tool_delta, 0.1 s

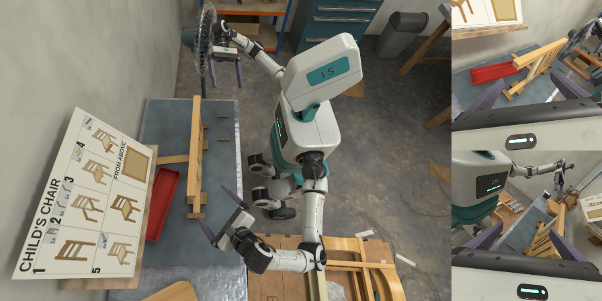R 40 791 769, 16 47 -87, -87 -35 -35, 128. L -14 805 218, -48 54 69, 59 -38 71, 128. Base. Camera 1897, 3 88 47, 100 -4 0

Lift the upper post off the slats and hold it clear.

R504520519500496505460 L499517520505497497460 B500500500
